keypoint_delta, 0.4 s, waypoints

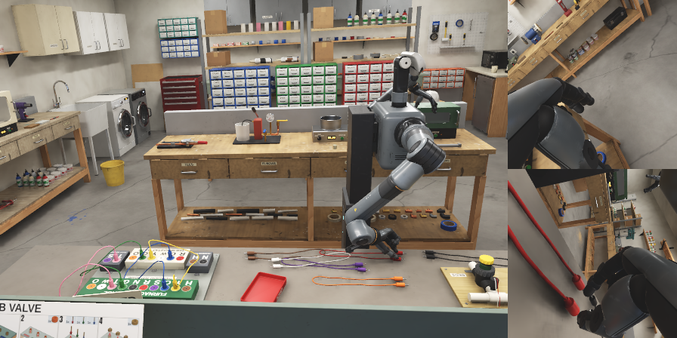R 496 832 1318, 68 72 -14, 40 -20 89, 9, tips 17 28 123, 25 64 125, 6 44 75, -13 41 66. L 963 509 2290, 0 100 0, -99 0 12, 96, tips 17 13 122, 29 -106 123, 6 -107 125, -18 -107 121. Base. Camera 868, -2 33 94, 100 5 0

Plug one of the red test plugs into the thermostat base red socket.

R501520500497502495501500503t500499500i500501500m500500500r500500500 L500500500
